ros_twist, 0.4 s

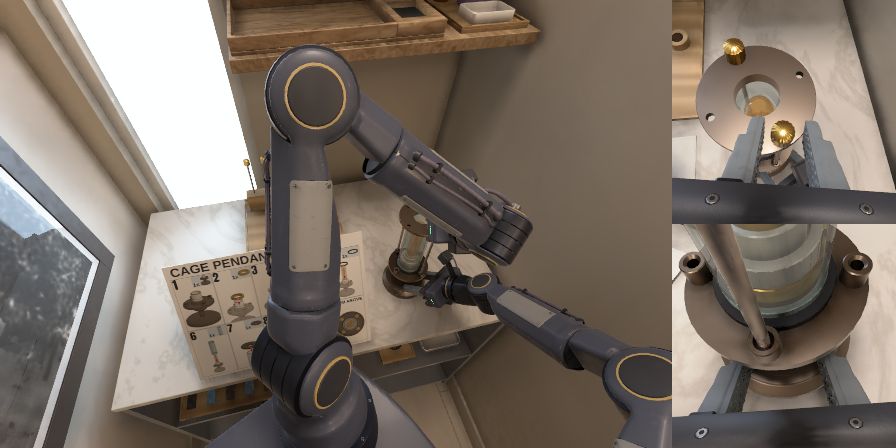R 454 287 767, -8 71 -70, 99 12 0, 50. L 447 276 1029, 39 57 -73, 83 -56 1, 30. Base. Head 54 50. Camera 18 63 1541, 38 52 -77, 81 -59 0

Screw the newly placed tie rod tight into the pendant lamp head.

right_twist: {linear: {x: 0.000, y: 0.000, z: 0.000}, angular: {x: 0.00, y: 0.00, z: 0.00}}
right_gripper: {position: 0.050}
left_twist: {linear: {x: 0.003, y: 0.000, z: 0.008}, angular: {x: -0.54, y: 0.10, z: -0.09}}
left_gripper: {position: 0.030}
cmd_vel: {linear: {x: 0.000, y: 0.000}, angular: {z: 0.000}}
head: {pan: 0.00, tilt: 0.00}
